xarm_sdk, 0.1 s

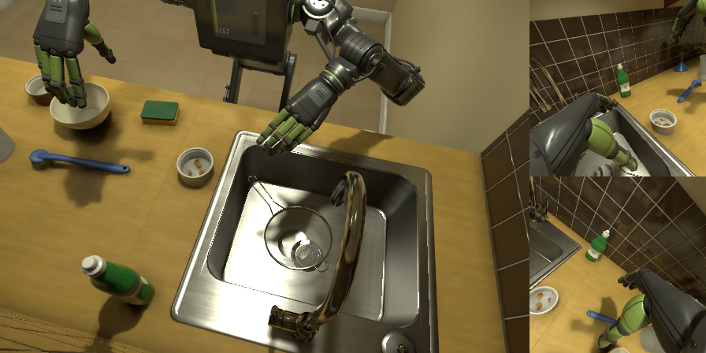R 552 -135 285, 0 0 -100, 100 0 0, 96, tips 15 -12 123, 21 106 124, 4 106 125, -13 107 122, -28 104 102. L 491 196 176, 17 -52 -84, -92 22 -32, 96, tips 15 12 123, 21 -106 124, 4 -106 125, -13 -107 122, -28 -104 102. Camera 913 259 689, -50 -10 -86, -24 97 3
right.set_servo_cartesian([552.0, -135.3, 285.1, -179.9, 0.1, 90.0])
right.set_gripper_position(850)
right.move_thumb(14.9, -12.0, 123.1)
right.move_index(21.1, 105.6, 124.2)
right.move_middle(3.9, 106.3, 125.3)
right.move_ring(-12.6, 106.7, 121.6)
right.move_little(-28.1, 104.3, 102.2)
left.set_servo_cartesian([491.1, 195.5, 175.5, -159.1, -26.2, -112.7])
left.set_gripper_position(850)
left.move_thumb(15.0, 12.0, 123.1)
left.move_index(21.1, -105.6, 124.2)
left.move_middle(4.0, -106.2, 125.3)
left.move_ring(-12.6, -106.9, 121.5)
left.move_little(-28.2, -104.4, 102.2)

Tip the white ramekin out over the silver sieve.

right.set_servo_cartesian([552.0, -135.6, 284.7, -179.9, 0.0, 90.0])
left.set_servo_cartesian([492.9, 135.9, 166.6, -159.7, -20.1, -119.0])
